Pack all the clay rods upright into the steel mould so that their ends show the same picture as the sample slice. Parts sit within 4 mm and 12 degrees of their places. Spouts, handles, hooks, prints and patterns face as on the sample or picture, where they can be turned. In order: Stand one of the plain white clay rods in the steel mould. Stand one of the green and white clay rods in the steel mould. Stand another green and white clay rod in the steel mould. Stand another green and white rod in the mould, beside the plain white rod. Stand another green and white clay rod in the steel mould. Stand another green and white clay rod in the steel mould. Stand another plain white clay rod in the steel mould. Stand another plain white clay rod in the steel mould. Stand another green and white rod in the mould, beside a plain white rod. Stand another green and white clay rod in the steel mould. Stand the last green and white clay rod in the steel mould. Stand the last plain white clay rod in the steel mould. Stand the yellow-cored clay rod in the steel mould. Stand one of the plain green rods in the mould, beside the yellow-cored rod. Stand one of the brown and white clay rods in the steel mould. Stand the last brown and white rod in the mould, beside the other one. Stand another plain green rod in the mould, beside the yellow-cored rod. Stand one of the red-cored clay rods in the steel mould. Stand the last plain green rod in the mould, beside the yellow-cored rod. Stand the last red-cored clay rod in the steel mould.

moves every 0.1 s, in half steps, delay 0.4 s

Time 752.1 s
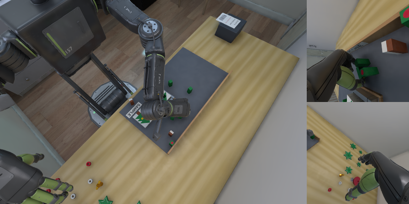C566 R432602244500600500576500435096t515488623i521606624m504606625r487607622l472604602e350595259 L522662309506587550401500511022t515478625i515426625m506457574r490460566l478461559e493605364

Lm500500497r500499498
Li501505499r500499498l500499498
Lm500499498
L499494502
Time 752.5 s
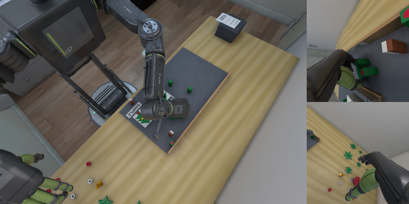C566 R432602244500600500576500435096t515488623i521606624m504606625r487607622l472604602e350595259 L522662309506587550401501511021t515478624i515426625m506457571r490460563l479461557e493605364

L499486502
L499474504
L499464504
L500454503
L500452503
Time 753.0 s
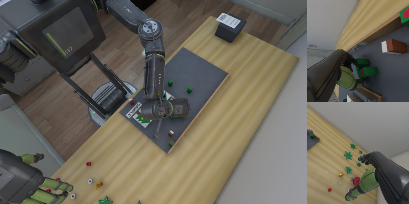C566 R432602244500600500576500435096t515488623i521606624m504606625r487607622l472604602e350595259 L522661309506587550401500511021t515478624i515426625m506456569r490459561l479460555e493605364

L500460506
L502472507
L515480516
L530484526
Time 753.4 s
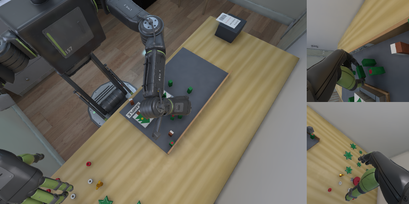C566 R432602244500600500576500435096t515488623i521606624m504606625r487607622l472604602e350595259 L522652309506587550401501511021t515478624i515426625m506456569r490459561l479460555e494601365

L536500532500502500500
L535522530
L524538524
L515544516
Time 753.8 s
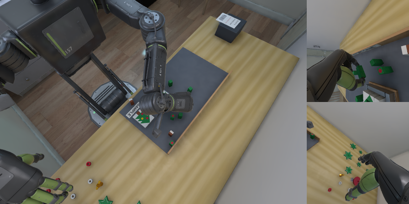C566 R431602244500600501576500435096t515488623i521606624m504606625r487607622l472604602e350595259 L525648311506587550401501511021t515478624i515426625m506456569r490459561l479460555e497598368

L506538508e498516496
L503524505501502498500
L499510504
L499502504500500500500
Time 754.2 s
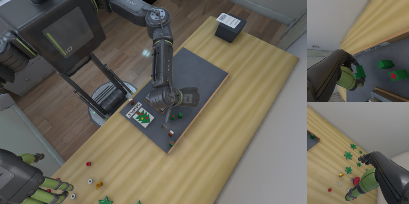C566 R432601244500600500576500435096t515488623i521606624m504606625r487607622l472604602e350595259 L530654316506587550401500512021t515478624i515426625m506456569r490459561l479460555e500602372

hold
hold
L499506502
L499512502
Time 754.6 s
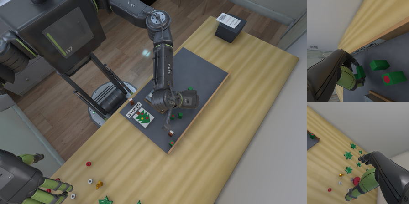C566 R431602244500600501576500435096t515488623i521606624m504606625r487607622l472604602e350595259 L531659316507586550401501512021t515478624i515426625m506456569r490459561l479460555e500603372

L499512504
L500508503
L500504503
hold
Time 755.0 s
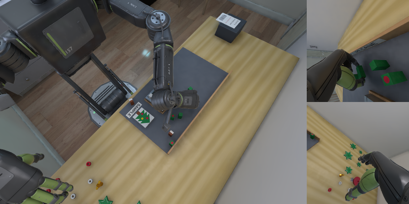C566 R432602244500600500576500435096t515488623i521606624m504606625r487607622l472604602e350595259 L531660316507586550401501512021t515478624i515426625m506456569r490459561l479460555e499604371

Lt501496500r500500499
hold
Lt501497500i500503500
L500500503t500499500i500501500r500500501
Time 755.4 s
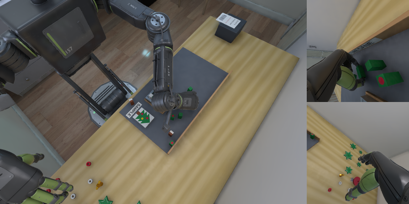C566 R432602244500600500576500435096t515488623i521606624m504606625r487607622l472604602e350595259 L531662316507586550401501512021t515478624i515426625m506456569r490459561l479460555e499605371

L500502503t499501500i500499500
Lt499503500i500497500
Lt500504500i500496500
Lt500505500
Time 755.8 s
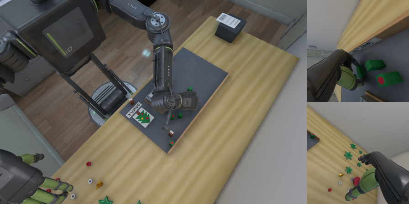C566 R432602244500600500576500435096t515488623i521606624m504606625r487607622l472604602e350595259 L531662316507586550401501512022t515478625i515426625m506456569r490459561l479460555e499605371

Lm500500503r500500502l500500502
L499494504m500501504l500501503
L499488504m500501504r500500502
L500474503m500500503r500500502l501501502
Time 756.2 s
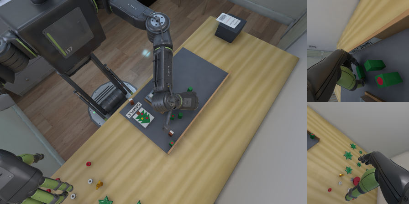C566 R432602244500600500576500435096t515488623i521606624m504606625r487607622l472604602e350595259 L531662316507586550401501512028t515482625i515422625m506456569r490459562l479460555e499605371

L500464503r500500502
L500456503l500500501
L499456504r500500501l500500501
L500466503
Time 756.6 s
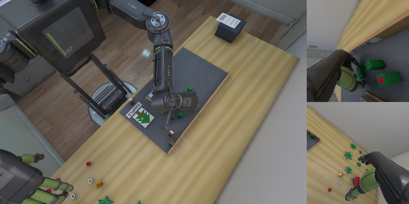C566 R432602244500600500576500435096t515488623i521606624m504606625r487607622l472604602e350595259 L531661316507586550401501512030t515484625i515422625m506457573r490459564l478461558e500604372

L500478503
L500488503
hold
hold
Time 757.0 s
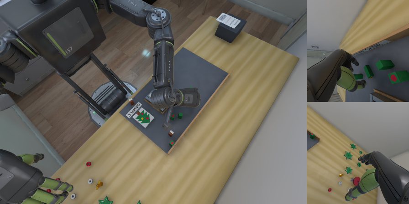C566 R432602244500600500576500435096t515488623i521606624m504606625r487607622l472604602e350595259 L531652316507586550401501512030t515484625i515422625m506456574r490460566l479461560e500600372

L497496503500504500500t500493500i500506500
L497494503500508500500t500498500i500502500
L496494505501516498500t500495499i500505499m500500498r500500498l500500498
Re503500500 L493496505503526500500t500495500i500505500m500500501r500500501l501500500e513488519
